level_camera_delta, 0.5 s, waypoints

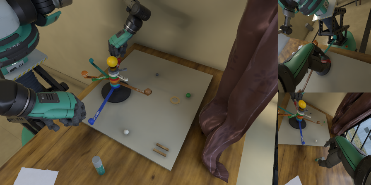R -187 408 269, 0 100 0, 86 0 50, 36, tips 15 12 124, 15 82 125, 6 43 74, -10 40 66, -22 39 59. L -96 502 694, 0 100 1, 94 0 34, 9, tips 15 -30 124, 15 -64 125, 6 -44 74, -10 -40 66, -21 -39 60. Base. Camera 641, 0 74 68, 100 0 0

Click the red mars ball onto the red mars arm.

R500500501500500500501t500500500i501500500m500500499l500500500 L500504500500498500491t500494499i501508499m500500500r499500499l500500499 B500500500
